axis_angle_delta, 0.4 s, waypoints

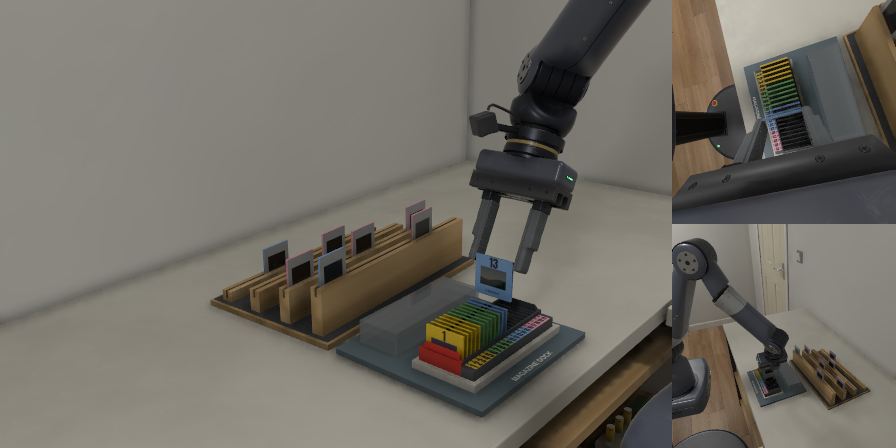R 434 -20 119, -7 47 -88, 99 14 -1, 49. Base. Camera -107 641 458, 75 -58 -33, -62 -78 -3

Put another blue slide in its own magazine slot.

position: 0.1 0.0 -2.4; rotation: 0.67 -0.74 -0.01 0.5; gripper: 4.4
base: 0.0 0.0 0.0
